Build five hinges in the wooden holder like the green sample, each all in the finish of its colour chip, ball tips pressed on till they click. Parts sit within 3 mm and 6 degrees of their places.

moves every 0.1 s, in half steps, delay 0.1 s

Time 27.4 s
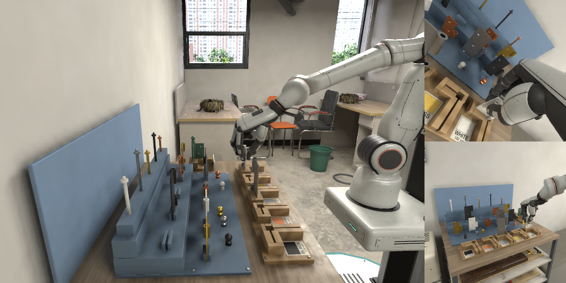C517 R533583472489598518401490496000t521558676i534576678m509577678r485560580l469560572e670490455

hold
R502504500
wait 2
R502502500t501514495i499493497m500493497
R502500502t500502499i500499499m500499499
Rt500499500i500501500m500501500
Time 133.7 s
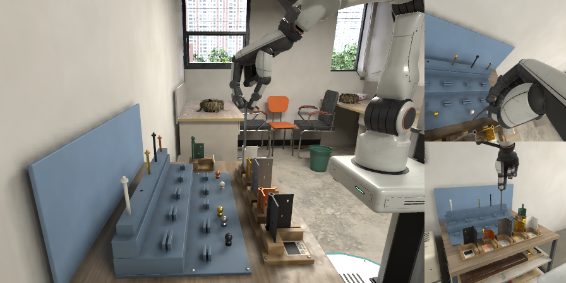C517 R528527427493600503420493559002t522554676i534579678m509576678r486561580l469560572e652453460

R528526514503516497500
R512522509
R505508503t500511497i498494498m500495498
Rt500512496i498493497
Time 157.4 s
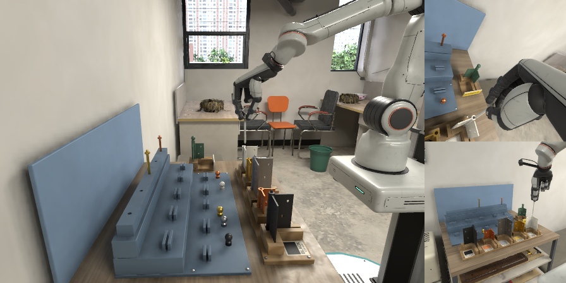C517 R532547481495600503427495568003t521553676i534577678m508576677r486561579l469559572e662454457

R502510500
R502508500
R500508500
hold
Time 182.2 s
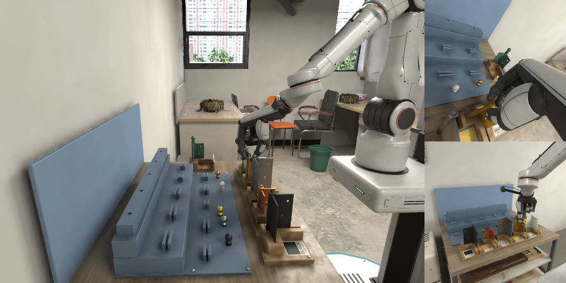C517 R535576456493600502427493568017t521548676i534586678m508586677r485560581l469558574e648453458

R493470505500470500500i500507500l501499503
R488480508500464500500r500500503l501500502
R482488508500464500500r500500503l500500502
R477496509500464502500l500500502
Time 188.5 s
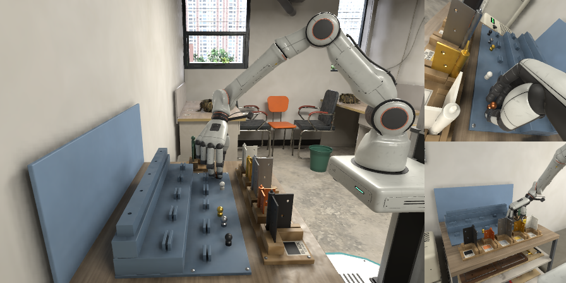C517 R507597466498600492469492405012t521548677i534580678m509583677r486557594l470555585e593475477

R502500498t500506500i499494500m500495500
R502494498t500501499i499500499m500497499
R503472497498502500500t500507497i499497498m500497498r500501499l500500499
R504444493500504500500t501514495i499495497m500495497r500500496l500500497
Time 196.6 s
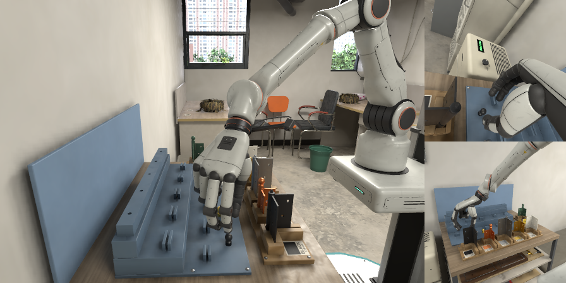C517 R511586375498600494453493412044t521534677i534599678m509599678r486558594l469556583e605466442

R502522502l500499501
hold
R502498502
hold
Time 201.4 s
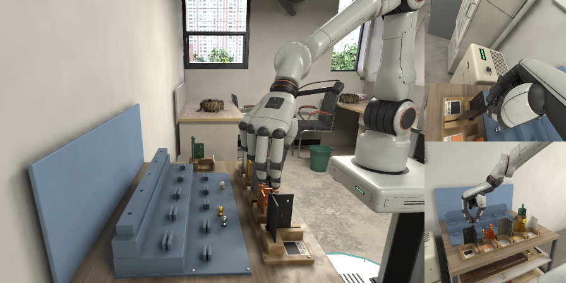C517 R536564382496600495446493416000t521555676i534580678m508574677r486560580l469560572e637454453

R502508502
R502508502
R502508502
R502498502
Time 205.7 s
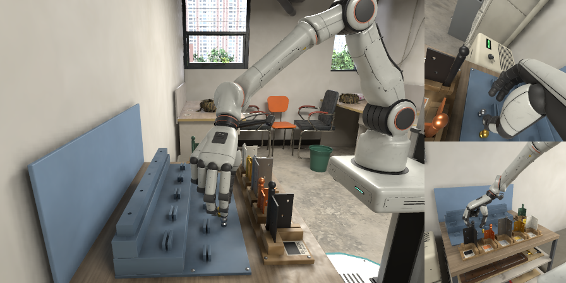C517 R509586392498600492468492406044t522534676i534599678m508599678r486557594l469556584e600468448

Rl500500501
hold
hold
R503508503t500501500i500497500m501498500
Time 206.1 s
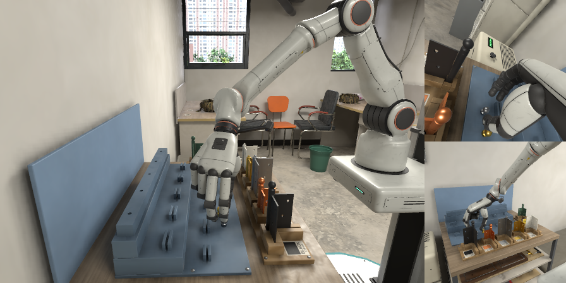C517 R509590393498600492469492405044t522534676i534599678m508599678r486557594l469556585e598469448

R505520503t500504500i500495500m501495500
R505528503i500495500
R503526503i500495500m500495500
R503522503t500503500i500495500m500495500
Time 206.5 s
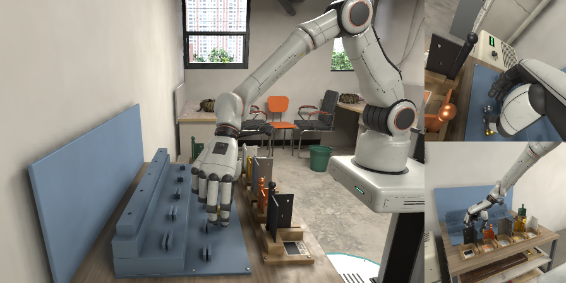C517 R509593393498600492469492405039t522536676i534596678m509596678r486557594l469556585e597470448

R502514502i500495500m500495500
R502508502t500503500i500495500m500495500
Rt499503500i500495500m500495500
Rt499503500i500495500m500495500
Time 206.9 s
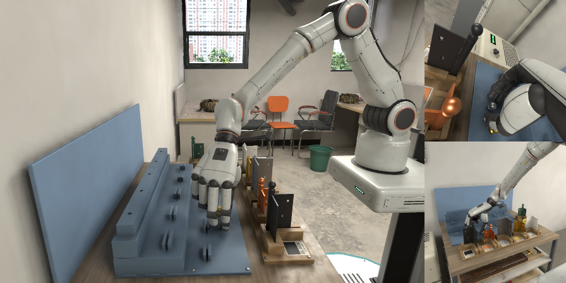C517 R509597393498600492469492405029t522539676i534589678m509589678r486557594l469556585e595471447

R502506500t499503500i500495500m500495500
Rt499504500i500495500m500495500
Rt499505500i500494500m500495500
Rt499505500i500494500m500495500
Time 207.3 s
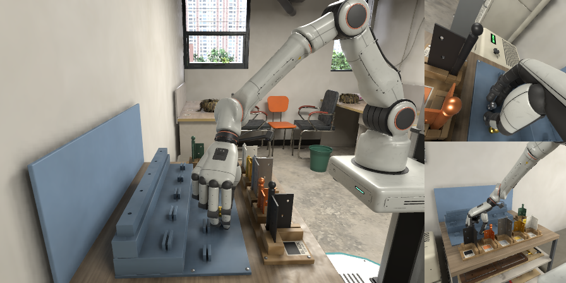C517 R509597393498600492469492405022t522540676i534584678m509584678r486557594l469556585e595471447

Rt499505500i500494500m500495500
Rt499506500i500494500m500495500
Rt500506500m500495500
R502502498t500506500
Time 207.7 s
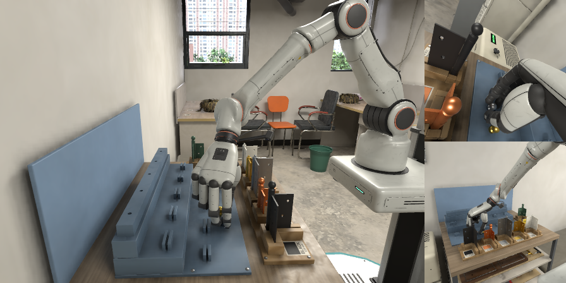C517 R509597393498600493469492405011t522545677i534576679m509577678r486557594l469556585e595471447

R502496500t500504499i499497499m499499499
R504476501t501510497i498495498m499497498r500500497l501500498
R503450503498504502500t501514495i498492496m499494496r500500496l501501496
R508424512498508502500t501515496i498492497r500500496
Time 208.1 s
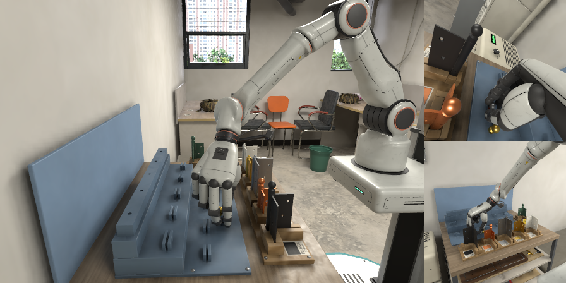C517 R509596393498600492469492405006t521547677i534574679m509575678r486557593l469556584e596471448

R516412522500510500500t501512496r500500496l501501496
R523410534500510498500t501512496r500500496l501501497
R533416546500510498500i498492497r500501496l501501497
R540428560500510498500r500501496l500501497
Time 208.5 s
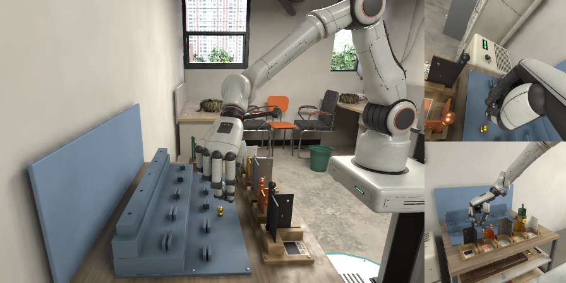C517 R512578397496600492462491408003t521550676i534573678m509574677r486557588l470557579e609463451

R545440567500510498500r500501496l500501497
R548448572502512498500
R551452575502512498500r500501496l500501497
R551454575500510498500
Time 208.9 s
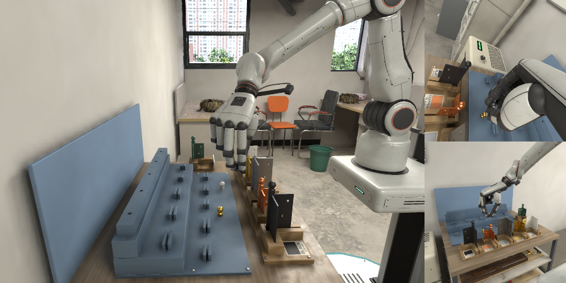C517 R520566409495600491456490411002t521550676i534572678m509574677r486558584l469558576e626456456

R549458574501508496500
R542466562503508497500r499502498l500500498
R533476548503506497500
R522498531503504497500
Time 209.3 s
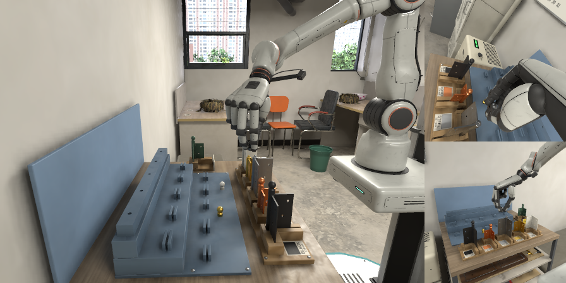C517 R531556426494599491448490415002t521550676i534572678m509574677r486559580l469559573e642453458

R514516521503504497500
R508516512
hold
hold
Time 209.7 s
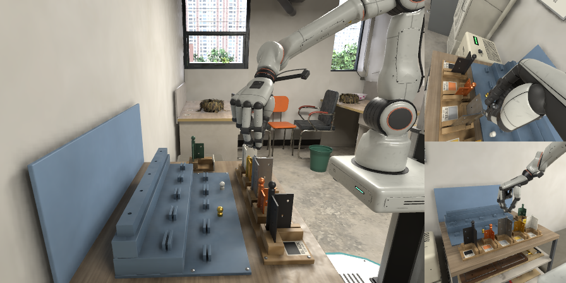C517 R534557430495600492445491417002t521550676i534572678m509574677r486560579l469559572e645453458

hold
R502502500
R500506500502500498500
R500508498
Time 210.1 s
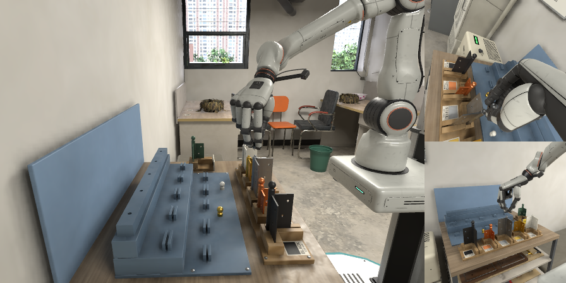C517 R534557431496600493446492417002t521550676i534572678m509574677r486560579l469559572e644453458

R500508498502500498500
R502510500502500498500
R500510500
R502510500
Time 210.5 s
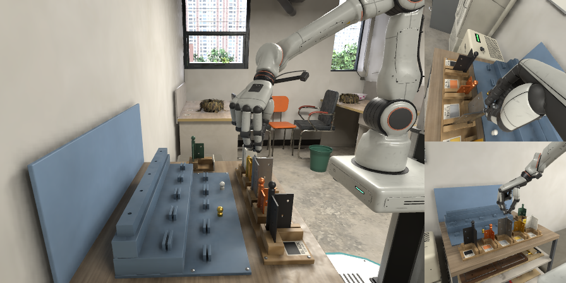C517 R534559430497600495445494416002t521550676i534572678m509574677r486560579l469559572e643453458

R502510500
R502510500
R502508500
R502506500
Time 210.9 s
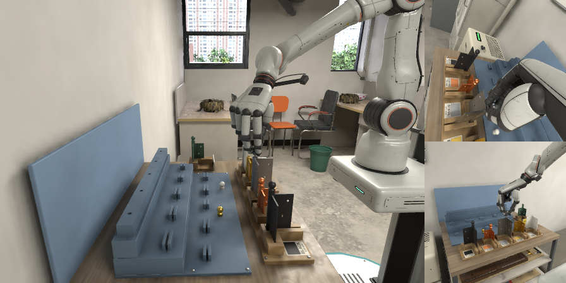C517 R534562430497600495446494416002t521550676i534572678m509574677r486560579l469559572e642453458

R502506502
R502498500
hold
hold
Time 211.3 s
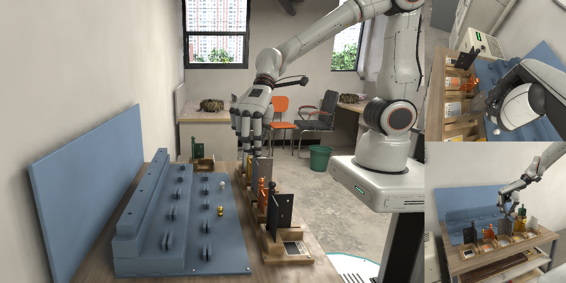C517 R534563430497600495445494416002t521550676i534572678m509574677r486560579l469559572e642453458

hold
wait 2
R500502502
R500506502
R500510500
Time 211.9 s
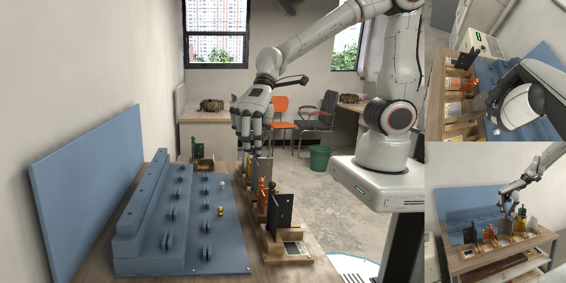C517 R534563430497600495445494416002t521550676i534572678m509574677r486560579l469559572e642453458

R502512500
R502516502
R502518502
R502520500
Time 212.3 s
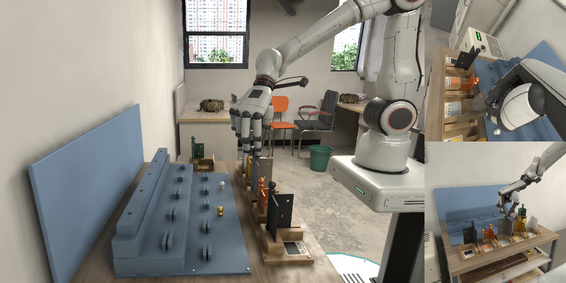C517 R534564430497600495445494416001t521550675i534572678m508573676r486560579l469559572e641453458

R502520500
hold
R502516500500500498500
Rt500512497i498493497m500497499r500501500
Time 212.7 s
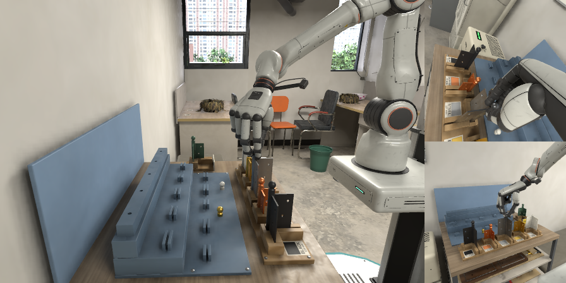C517 R534565430497600495445494416001t521550675i534572678m508573676r486560579l469559572e640453458

Rt501513497i498494498m500495499
R502514502t501510497i499496498m500497499
R502506502t500503499i499499500m500499500
R502498500t500500499i500501500m500501500r500499500
R502498500t500499500i500501500m500501500
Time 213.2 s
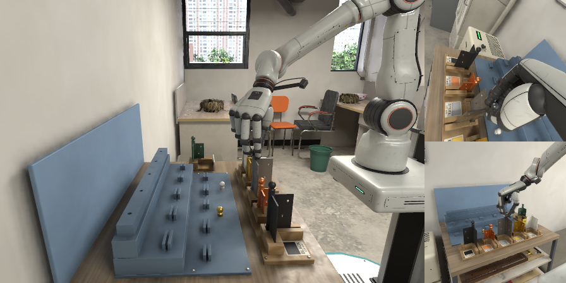C517 R534565430497600495445494416002t522550676i534572678m509573676r486561580l469559572e640453458

Rt500498500i500502500m500502500
Rt500498500i500502500m500503500
R502494500t500494500i501510501m500509500r500500502l500499502
R502474500t500488501i500513499m500515500r500499502
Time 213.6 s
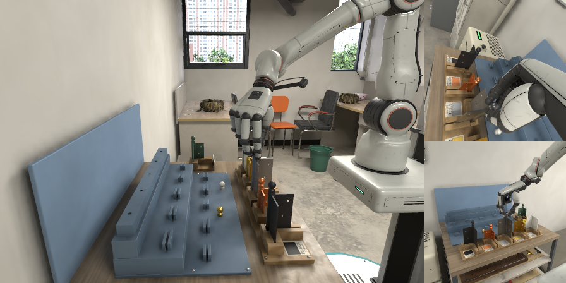C517 R534564430498600495445495416007t521547676i534575678m508576676r486560580l469559572e640454458

R498452500t500484501i500524499m500522501r500498508l500499506
R486440487i499516500r500498506l502496506
R469446473t500495500i499511500m500509501r500499505l502498508
R454486457500500500500t500501500i500503501r500500503
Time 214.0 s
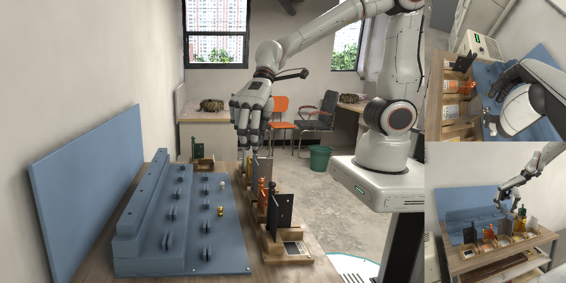C517 R533556429497600495445494416043t521532677i534596677m509597677r486558586l469557577e643453458

R442530446498500502500t500503500r500500503l500501504
R439552442r500500503l500500503
R439556442497500503500r500500503
R442562445r500500503
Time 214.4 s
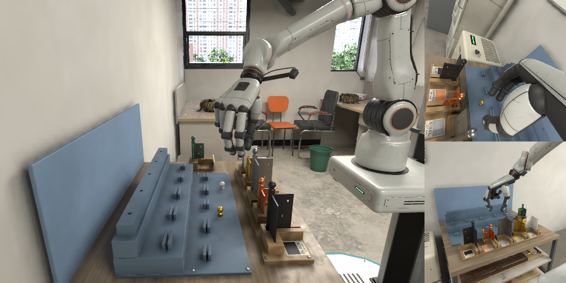C517 R521559418498600495446495416045t521533677i534599678m509599677r486558590l469556583e631455457

R449568450
R461578461497500505500r500500502
R471584471
R483574484
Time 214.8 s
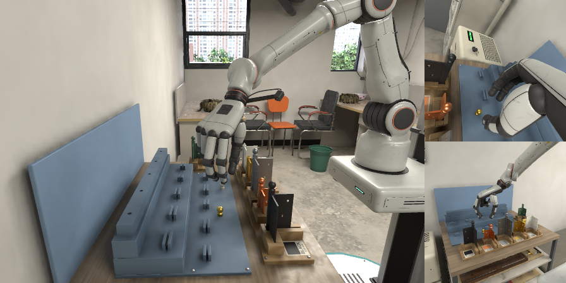C517 R510574407498600494446494416044t521534677i534599678m509599677r486558593l469556584e614460453

R493558494
R500546500
R502538502497502503500
R502522502
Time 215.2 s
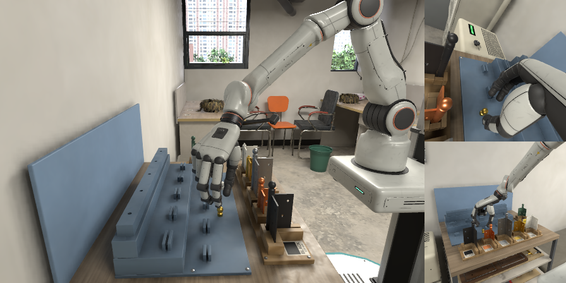C517 R508588404497600494446493416044t521534677i534599678m509599677r486558594l470556584e606464452

R502506502
hold
hold
R502508502t500505500i500494500m500496501
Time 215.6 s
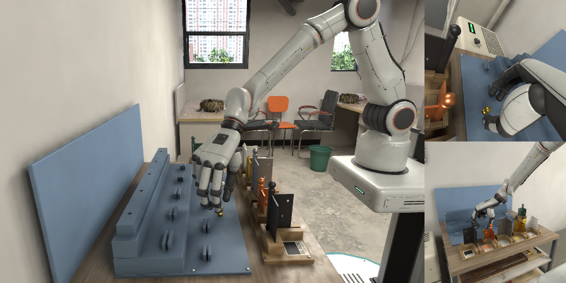C517 R507591404496600493445492417044t521534677i534599678m509599677r486558594l470556584e604465452

R502520502
R502526502i500493500m500496500
R502524502t500504500i500493500m500494500
R502518502500500502500t500504500i500494500
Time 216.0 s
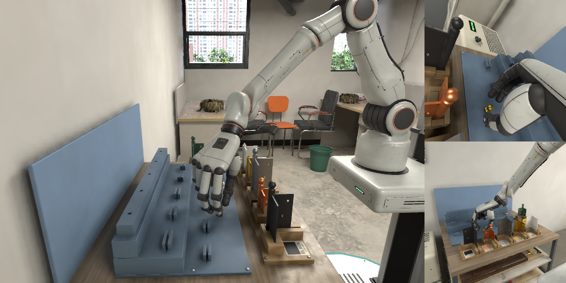C517 R507594405496600493445492417035t522538677i534593678m508595678r486558594l470556584e602466451

R502514502t500504500i500493500m500495500
R502508500t500504500i500493500m500494500
R502506500t499504500i500493500m500494500
Rt499504500i500493500m500495500
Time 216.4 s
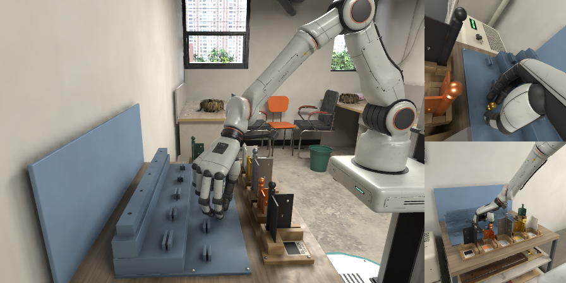C517 R507597405495600493445491417025t522542677i534586679m508590678r486557594l470556584e601467451

Rt499505500i499493500m500494500
Rt500506500i499493500m500494500
Rt500506500i500494499m500494500
Rt500507499m500494499
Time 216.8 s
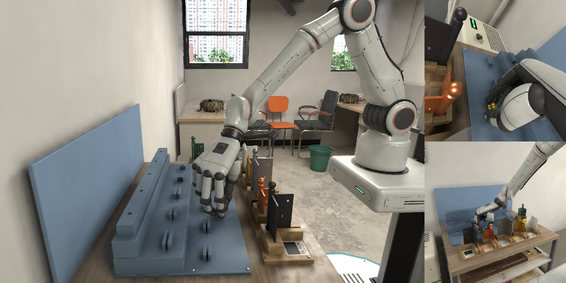C517 R507597405495600493445492417013t522545677i534577679m508581678r486557594l470556584e601467451

Rt500507499m500494499
Rt500505498i499498499m500499499
Rt500510497i498495498m500497498r500500497l501500498
R502504500t501516495i498493497m500495496r500500496l501501496
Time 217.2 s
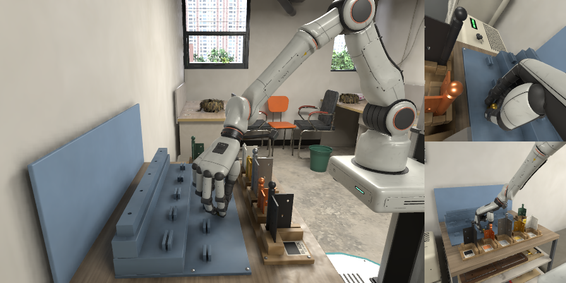C517 R507597405495600493445492417006t522548677i534573678m509577678r486557594l470556584e601467451

R502496500t501516496i498493498m500493497r500500496
R502474500r500500496l501501496
R505446507t501513496r500500496l501501497
R513424523i498493497m499492496r500500496l501501497
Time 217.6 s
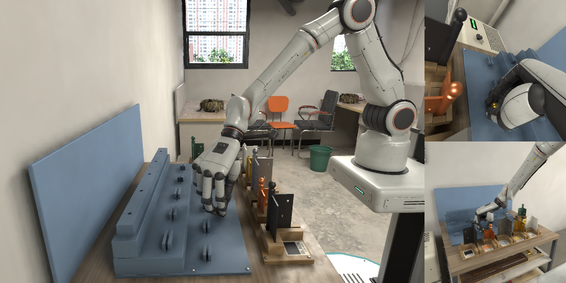C517 R507596405495600493446492417002t522551676i533572678m509578678r486557589l470557580e602467451

R523420544r500501496l500501497
R533432564
R542450579m500493497r499501496l500501497
R546458588
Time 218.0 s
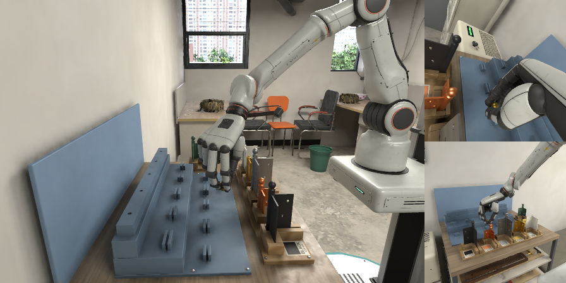C517 R511580413494600493446490417002t522551676i533571678m508577677r486558584l470558576e614460455

R548462590r499501496l500501497
R548464588
R548464590
R546464588t500511497i499497499r500502499l500500499
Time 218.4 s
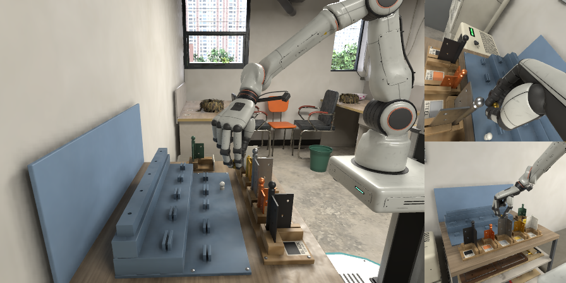C517 R521572432493599492445489417000t523552676i533570677m509578678r486559581l469559573e626456460

R545466585
R541472574
R532480560
R522502542
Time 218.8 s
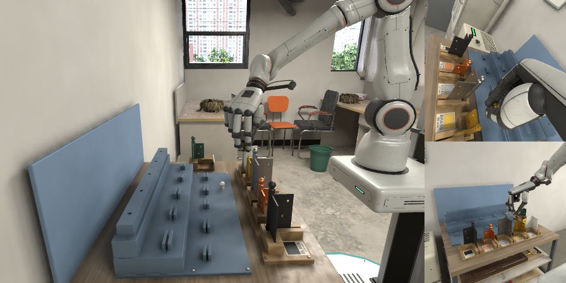C517 R530564450493599492445489417000t523552676i533570677m509578678r486560580l469559572e636454461

R513518525
R508518512t498511497m499492496
R503506505
hold
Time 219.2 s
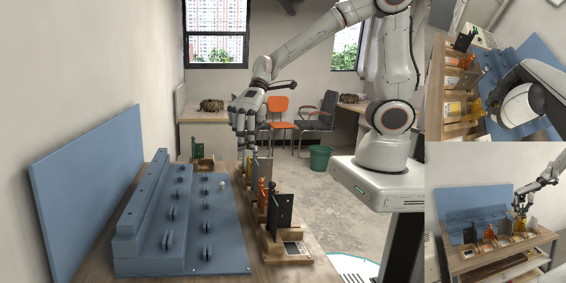C517 R533566456494600492446490417000t523552676i533570677m509578678r486560580l469559572e636454462

Rm500491495
R502500500
R502504500502500500500
R504508499504500501500
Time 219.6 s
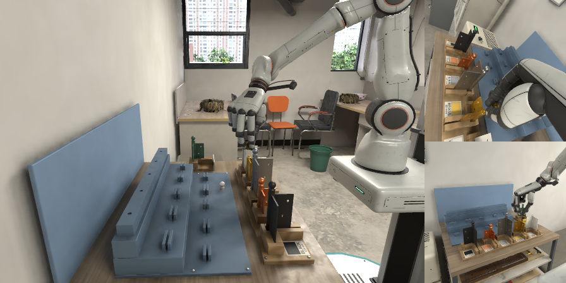C517 R533566456495600492446491417000t522552676i533570677m509578678r486560580l469559572e635454462

R505510497t498511496i500498499m500492496
R505508497502500502500
R502510498503500505500
R504510499
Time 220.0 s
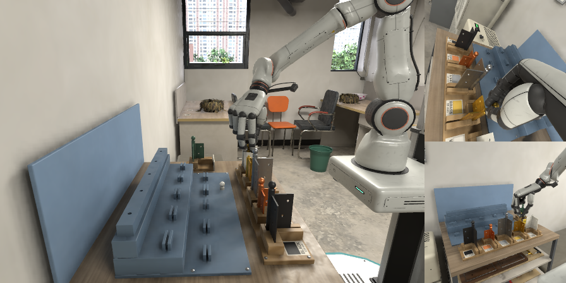C517 R534569456494600494446492416000t522553676i533570677m509578678r486560580l469559572e636454462

R504510499
R502508500
R500508500m499490496
R500508500
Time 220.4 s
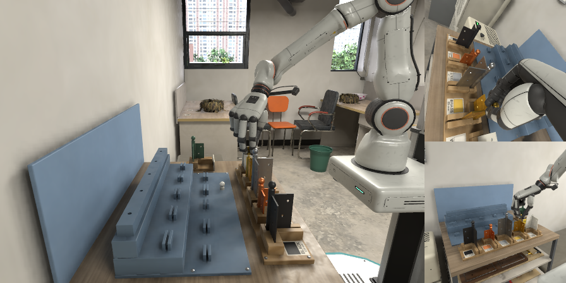C517 R534571455493600496446492416000t522553676i533570677m509578678r486560580l469559572e636454462

R502508500
R502498500
hold
Rt497510497i499499500m499490494
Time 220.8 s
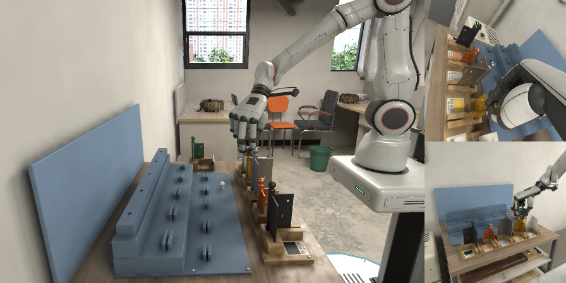C517 R534572455492600495446492416000t522553676i533570677m509578678r486560580l469559572e635454462

hold
hold
Rm500491496
hold
